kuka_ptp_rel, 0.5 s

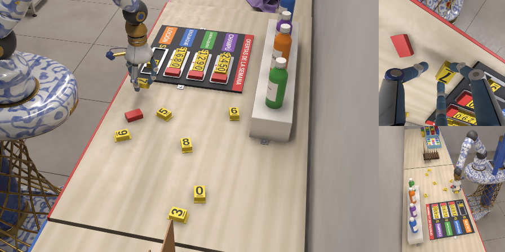R joints -29 33 9 119 -10 29 -44, 376 234 69, -1 -1 -100, 1 100 -1, 48, tips 0 -39 146, 26 12 149, -26 12 150. Torso joints 583. Base. Camera 791 -866 945, -16 71 -68, 98 22 0

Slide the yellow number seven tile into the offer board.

PTP_REL {A1 -11.46, A2 6.80, A3 0.28, A4 -14.23, A5 0.25, A6 7.43, A7 10.70}
GRIP(33.3)
